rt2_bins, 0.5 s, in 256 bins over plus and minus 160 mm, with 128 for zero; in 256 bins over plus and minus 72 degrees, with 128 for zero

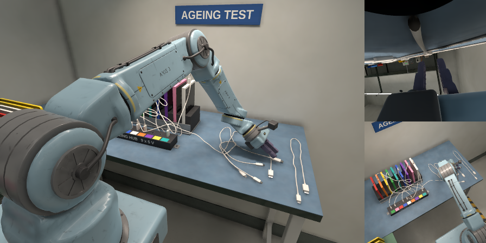R 610 -317 831, -14 -81 -57, 99 -17 0, 23. Camera -77 -248 1271, 82 34 -45, 38 -92 0

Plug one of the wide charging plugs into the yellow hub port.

0 127 122 115 128 128 127 175
